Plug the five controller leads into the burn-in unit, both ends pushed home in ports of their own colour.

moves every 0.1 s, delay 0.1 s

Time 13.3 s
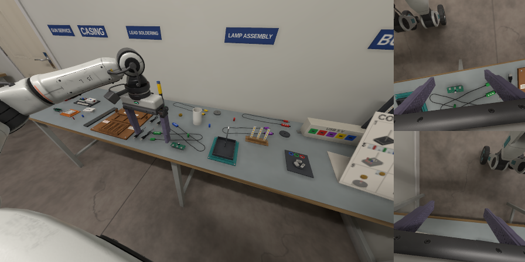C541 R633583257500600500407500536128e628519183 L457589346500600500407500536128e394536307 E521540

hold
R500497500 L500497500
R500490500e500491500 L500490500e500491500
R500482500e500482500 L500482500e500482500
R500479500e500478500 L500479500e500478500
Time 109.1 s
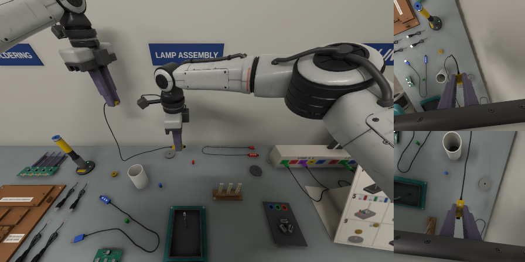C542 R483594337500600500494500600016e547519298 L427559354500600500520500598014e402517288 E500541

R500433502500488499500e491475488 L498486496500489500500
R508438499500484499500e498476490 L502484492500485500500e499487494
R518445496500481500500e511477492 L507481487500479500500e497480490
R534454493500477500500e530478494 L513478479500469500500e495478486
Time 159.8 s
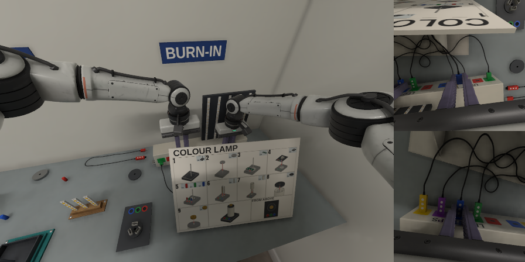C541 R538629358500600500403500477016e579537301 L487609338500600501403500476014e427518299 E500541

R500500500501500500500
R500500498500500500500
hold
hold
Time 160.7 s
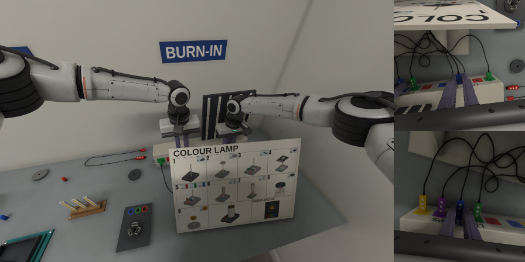C542 R538629357500600500403500477026e579536300 L487609337500600500403500476014e427518298 E500541

hold
R501497500 L501501501
R501491500 L502502501
R500481498 L509505504
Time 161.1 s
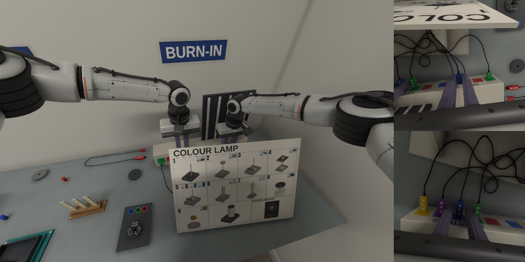C542 R538627357500600500403500477032e580535300 L487609338500600500403500476014e427519298 E500541

R501468495e507479497 L519509509
R502455492499501500500e511471493 L527517512500501500500
R504446487499502500500e515467490 L530525514
R505442481499503500500e519466486 L525530513
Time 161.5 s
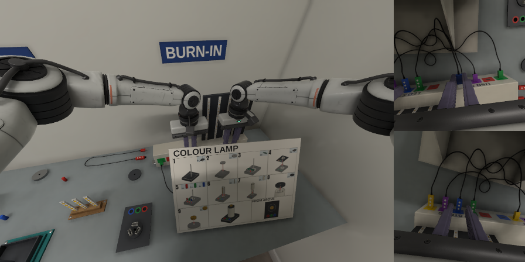C542 R539613354500600500402500478032e583527298 L496615342500600499403500477014e435523300 E500541

R507441475499504500500e522466482 L515531510
R508442469500505500500e524468479 L507526506
R509444464499506500500e525469475 L502518504
R510446462499507500500e523472474 L500511502
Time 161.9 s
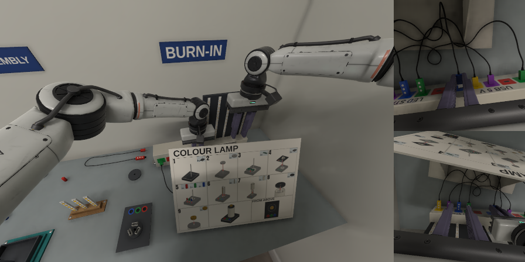C542 R543584341500600501401500485032e596509287 L502628346500600500403500477014e446534302 E500541

R511446461499508500500e521474473 L500505501
R510449462499507500500e518477473
R509453466499506500500e514481476 L500500500
R507463473498505500500e509486481
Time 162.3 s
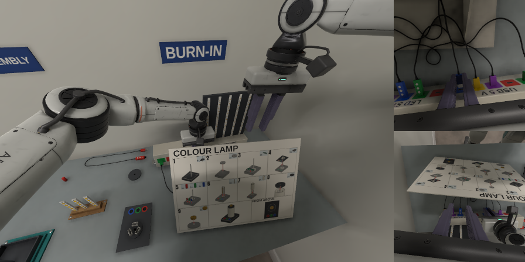C542 R547562325499600501400499496032e604499276 L502629346500600500403500477014e446535302 E500541

R505474481498504500500
R503485489
hold
hold
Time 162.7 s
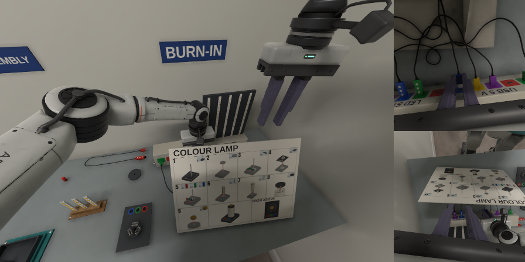C542 R548554319499600500400499499032e606496272 L502629346500600500403500477014e446535302 E500541

hold
hold
L500501501
L500501502499500500500
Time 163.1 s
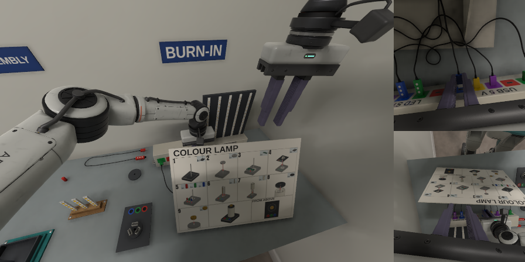C542 R548554319499600499400499499032e606496272 L502629346500600500403500477014e447535302 E500541

R500500500 L500501503
L499500505500500500500
L498499507
L498500507
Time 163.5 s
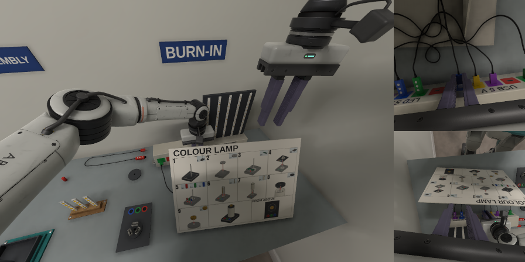C542 R548554319499600499400499499032e606496272 L501629348500600499403500477014e448537302 E500541

L498500509502500500500
L497500511503500501500
L497500514504500501500
L496500517
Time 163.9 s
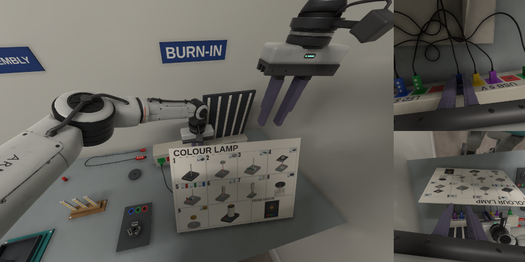C541 R548554319499600499400499499032e606496272 L501629350499600500403499477014e449538302 E500541

L496500519505499500500
L495500519506499501500
L495500520
L495500520506500500500
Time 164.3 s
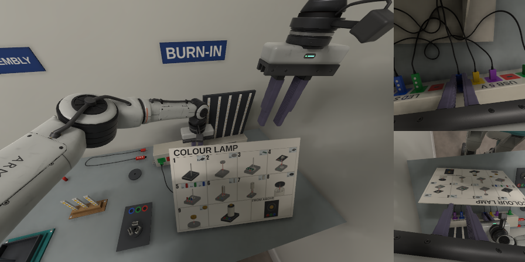C541 R548554319499600500400499499032e606496273 L501629351499600500403499477014e450539302 E500541

hold
hold
L497500513504500500500
L498500506502500499500e496494500
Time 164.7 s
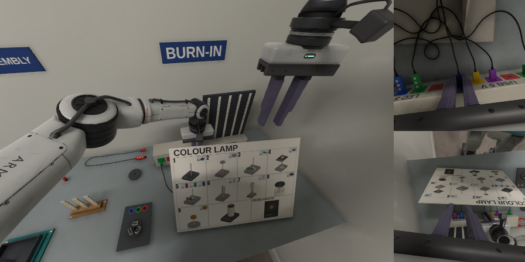C541 R548554319499600500400499499032e606496273 L501629351499600500403499477014e450539302 E500541

L499500502501500499500
L500500499
L500500499
hold
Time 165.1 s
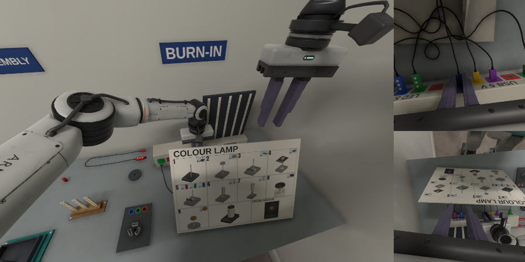C542 R548555319499600499400499499032e606496272 L501630350500600501403500477014e448537302 E500541

L500500499499500500500
hold
hold
L500500498500500500517
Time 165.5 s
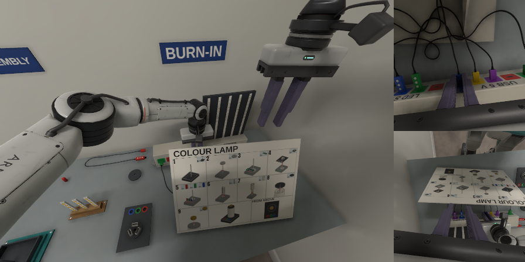C542 R548555319499600499400499499032e606496272 L501630350500600500403500477014e448537302 E500541

hold
hold
L500500500
L500499501
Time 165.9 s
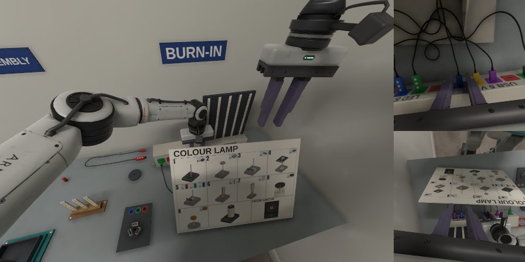C542 R548554319499600499400499499032e606496272 L501630349500600500403500477031e448537302 E500541

L500495500
L499489499
L492480498
L484472496
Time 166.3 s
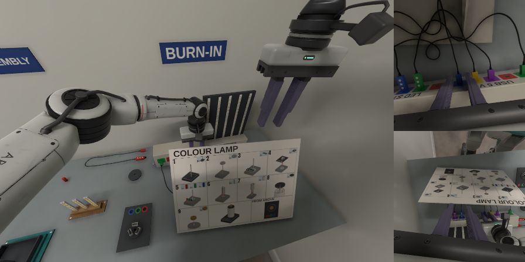C542 R548555319499600499400499499032e606496272 L499625349500600500403500477031e446534302 E500541

L472470493e469473498
L460472490e458472494
L449478489e450476490
L443485490499501500504
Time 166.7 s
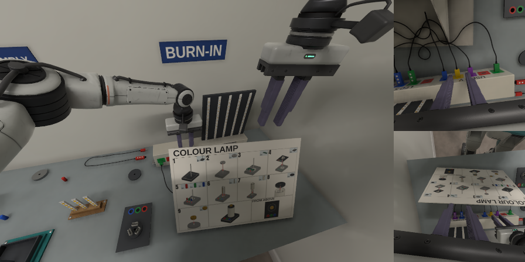C542 R548554319499600499400499499032e606496272 L483612345500600501403500477031e428522299 E500541

L443491492499506500500
L446494496499512501500
L453496502499523501500e468501487
L459498506500533501500e475503489
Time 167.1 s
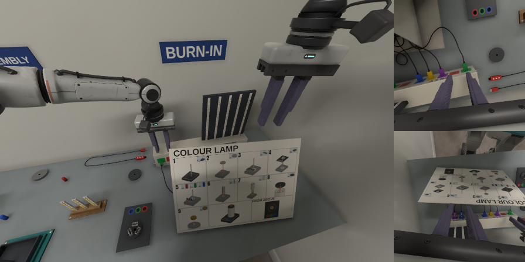C542 R548554319499600499400499499032e606496272 L462609343500600500400500490035e412520294 E500541

L463500509500540501500e481506492
L466501512500544501500e485509494
L467501513500545500500e488508495
L468501513500545500500e489508495
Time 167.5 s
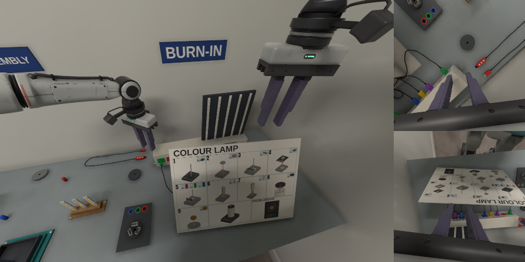C542 R548554319499600499400499499032e606496272 L446609348500600500413500550035e402523290 E500541

L469506511500543501500e491511497
L472513510500540501500e495512500
L477521509500533500500e497512500
L483525508501525500500e499514502
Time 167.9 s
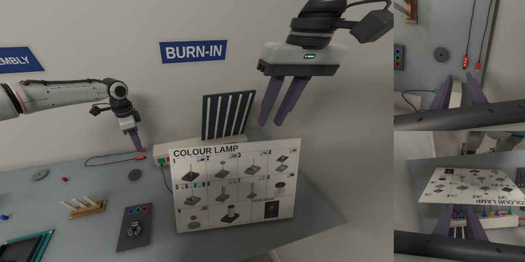C542 R548554319499600499400499499032e606496272 L432614353500600500463501593035e398528289 E500541

L488522505501517501500
L493515503501510500500
L497507501500505500500
L499502500
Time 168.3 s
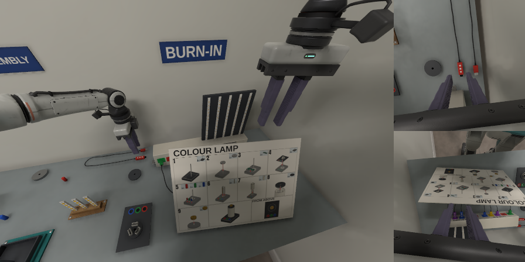C542 R548554319499600499400499499032e606496272 L429622354500600500480500598035e398533289 E500541

hold
L500500500
L500501500500500500494
L500506501
L499512502
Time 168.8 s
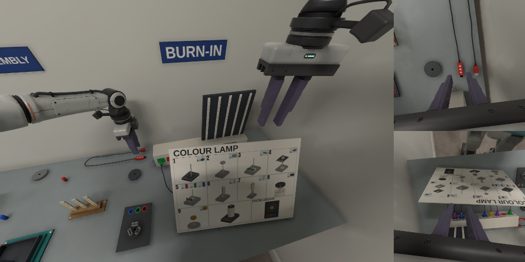C542 R548554319499600499400499499032e606496272 L429622354500600500480500598035e398533289 E500541

L499522502501499500500
L499531502
L499533501
L499529501
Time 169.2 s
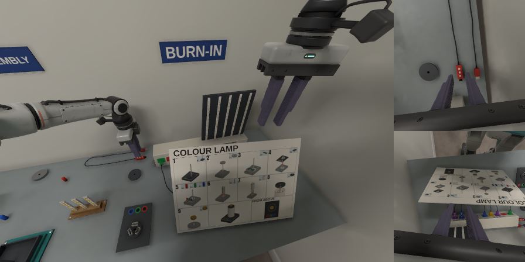C542 R548554319499600499400499499032e606496272 L428631355500600500480500598029e399538290 E500541

L500520501
L500511500e504503503
L500504500
L500502500
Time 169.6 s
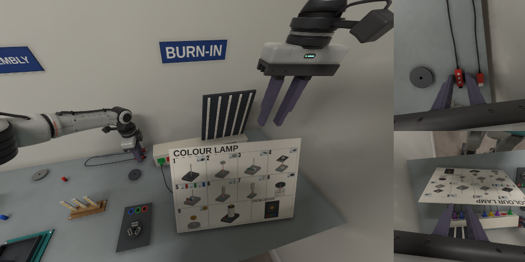C542 R548554319499600499400499499032e606496272 L428640355500600500480500598029e401543291 E500541

hold
L500502500500500500470
hold
hold
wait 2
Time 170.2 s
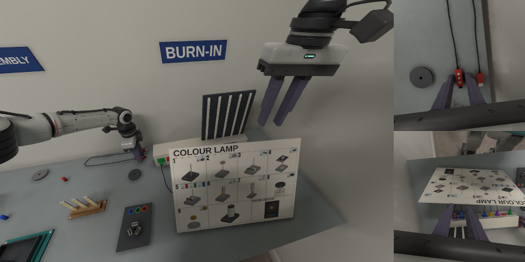C541 R548554319499600499400499499032e606496272 L428640355500600500480500598016e402542292 E500541

hold
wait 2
L499499500
L499494499500501500500
L498487493500503500500
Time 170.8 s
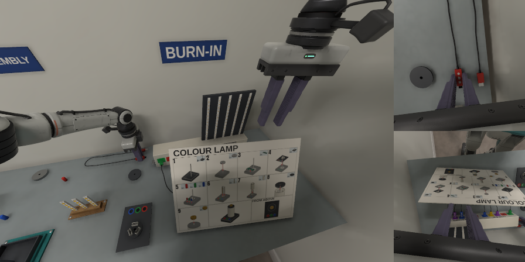C542 R548554319499600499400499499032e606496272 L428640355500600500480500598015e401542291 E500541

L498482486500506500500
L497482478500510500500
L497485470499514500500
L496492464499518500500
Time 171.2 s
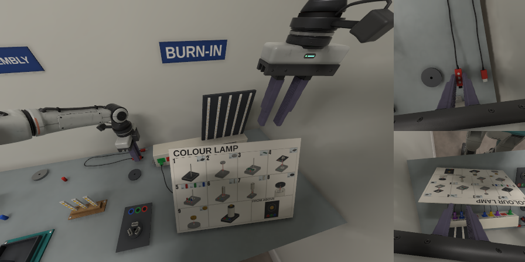C542 R548554319499600499400499499032e606496272 L427633348500600501492499600015e392536285 E500541

L495498460499521500500e476491478
L495501459499522500500
L496502459499522500500
L495504459499522500500
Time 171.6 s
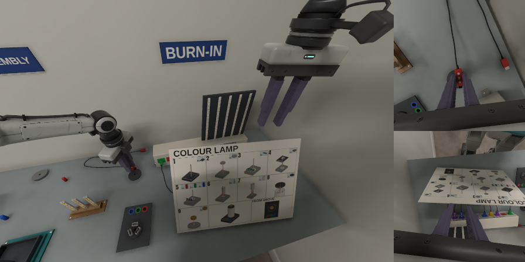C542 R548554319499600499400499499032e606496272 L425632330500600501523499597015e381534275 E500541

L495505462500521500500
L497509470500517500500
L498513480499511500500
L499515489499506500500e500502500
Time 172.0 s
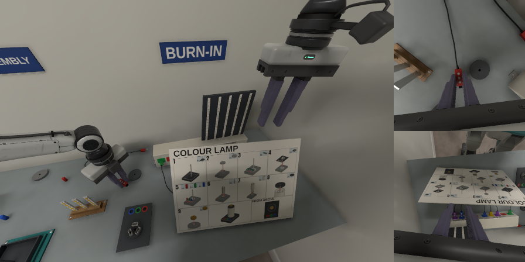C542 R548554319499600499400499499032e606496272 L424634317500600501548499588015e376535267 E500541

L499514495
L499510499500501500500
L500506500
hold
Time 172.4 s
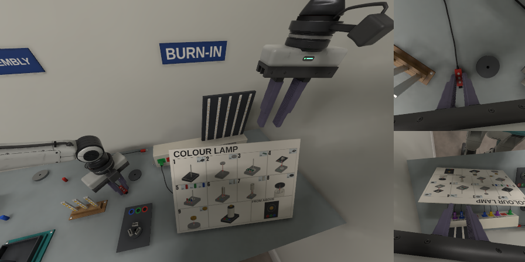C542 R548555319499600499400499499032e606497272 L423641314500600500553500585015e376537268 E500541

hold
L500501500500500500512
hold
hold
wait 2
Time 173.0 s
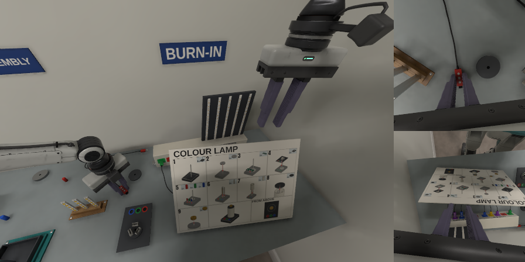C542 R548555319499600499400499499032e606497272 L423641314500600500553500585022e376537268 E500541

hold
L500500500
L500496500
L500490501500499500500
L501481507500496500500
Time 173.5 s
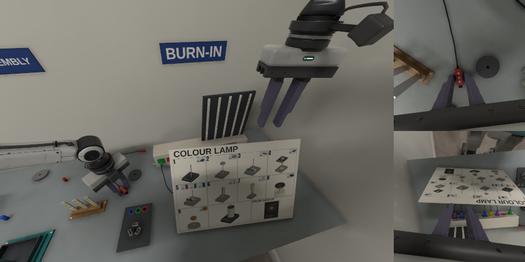C542 R548555319499600499400499499032e606496272 L423639314500600500553500585027e376536267 E500541

L502474516500493500540
L503471528500487500540
L504471538500482500540
L505474546500478500540e521490525
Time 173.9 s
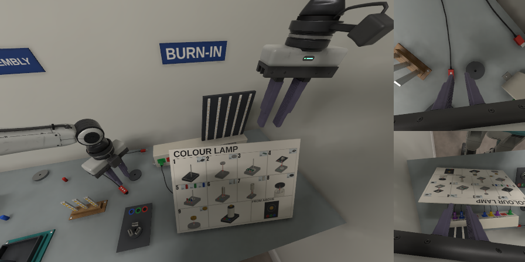C542 R548555319499600499400499499032e606496272 L424627325500600500536500593031e379533271 E500541

L506479551500475500540e527490529
L506486553500474500538e532496532
L506493551501475500500
L505501546501479500500
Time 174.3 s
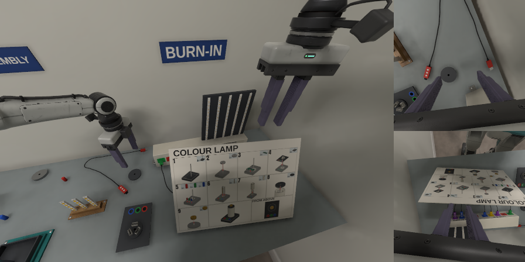C542 R548554319500600499400500499032e606496272 L427619345500600499503501600091e389529281 E500541

L504505539501483500500
L502506527501489501500
L501505517501494501500
L500503508
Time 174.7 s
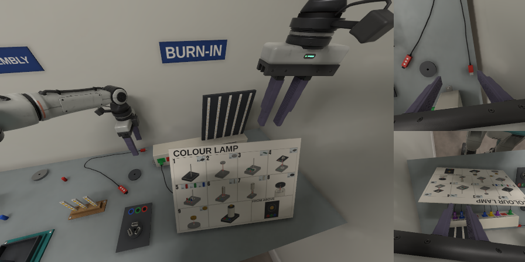C542 R548554319500600499400500499032e606496272 L429621360500600500480500598091e403534292 E500541

L499502503501499500500
hold
hold
L499506499500501501500
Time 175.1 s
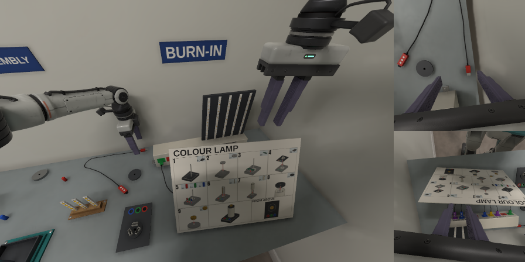C542 R548554319499600499400499499032e606496272 L428622361500600500479500598091e403535292 E500541

L499514499499501503500
L499524499499500504500e510510506
L498531499499500503500e511512506
L499532499500501502500
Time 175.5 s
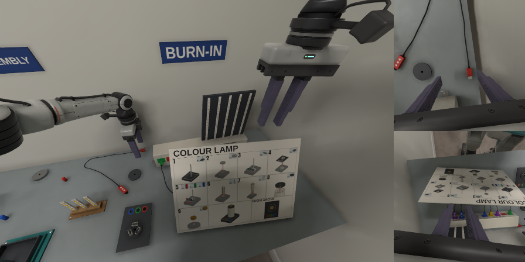C542 R548554319499600499400499499032e606496272 L428631360496600499480500598091e407539294 E500541

L499528500
L500519500500500501500
L500510500
L500504501
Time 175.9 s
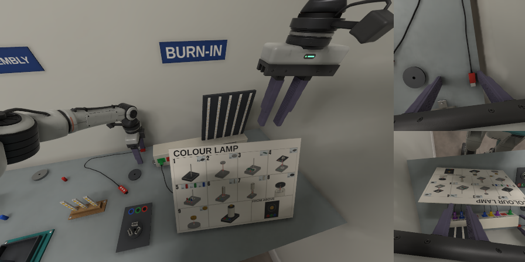C542 R548554319499600499400499499032e606496272 L428640360494600499480500598091e409544295 E500541

hold
L500502500
L500502500500500500460
L500502500500500500460
L500502500500500500460
hold
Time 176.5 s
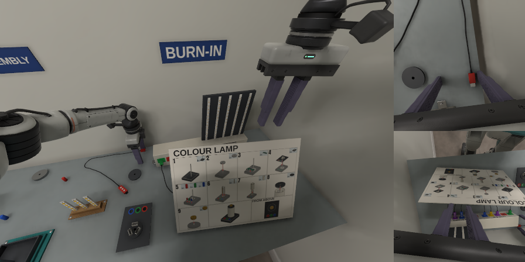C542 R548554319499600499400499499032e606496272 L428640360494600499480500598091e409544295 E500541

hold
L500502499500500500460
L500502500500500500460
L500502500500500500465
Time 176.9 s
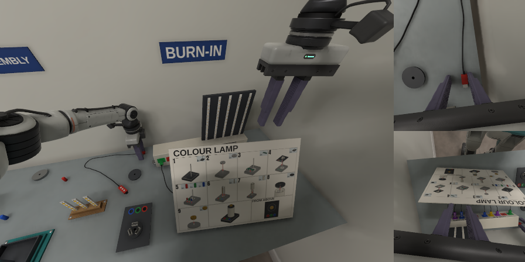C542 R548554319499600499400499499032e606496272 L428640361495600499480500598035e409544295 E500541

hold
hold
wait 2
L501497500500500499500
L501489499500499498500
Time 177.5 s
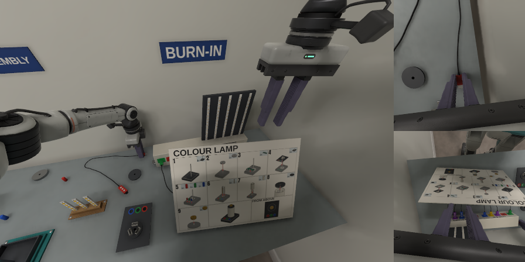C542 R548554319499600499400499499032e606496272 L428640360495600499480500598014e409544295 E500541

L503473499501497497500
L506459498501495497500
L509448495500491497500e488470493
L513444492500486498500e491466493
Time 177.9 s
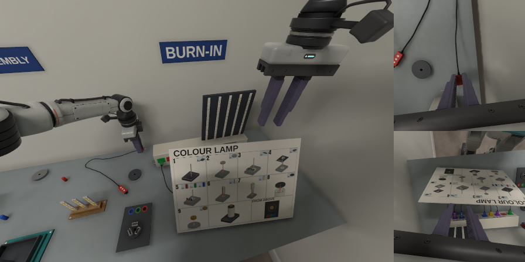C542 R548554319499600499400499499032e606496272 L430627360499600500474499597014e405538293 E500541

L518452488500478500500e496470495
L525466484499469500500e500477496
L532481481499460499500e503484499
L538493477499453499500e507486501
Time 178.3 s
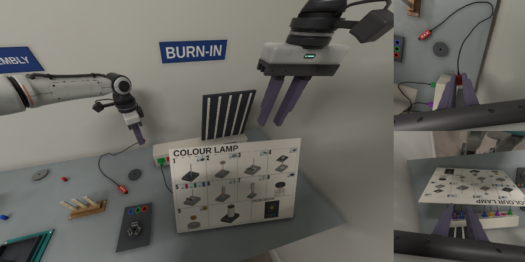C542 R548554319499600499400499499032e606496272 L441607353500600500433500574014e402524290 E500541

L543498474499451500500e511487503
L547500472500451500500e514487504
L548500471500454499500e517487505
L546500472499458499500e521487506
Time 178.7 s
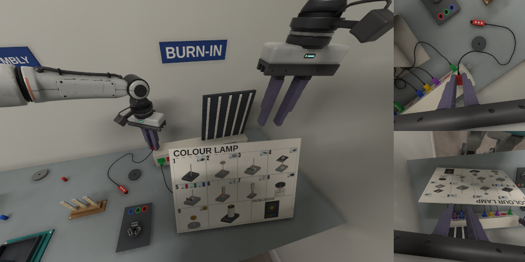C542 R548554319499600499400499499032e606496272 L461607341499600501401499511014e408517292 E500541

L536500478499468499500
L524500486500479499500
L512501493500489499500
hold
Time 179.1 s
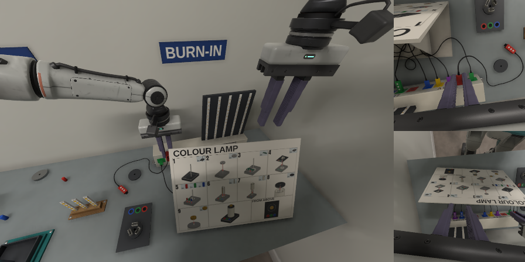C542 R548554319499600499400499499032e606496272 L472607334500600500402500478014e414515293 E500541

L500500500
hold
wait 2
L499504503498499500500
L498509505497499500500
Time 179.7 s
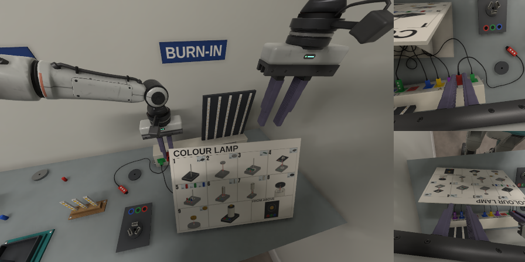C542 R548554319499600499400499499032e606496272 L472607334500600500403500477014e414515293 E500541

L498518507497500500500
L498526507497500499500
L499532506
L499533504e506518506
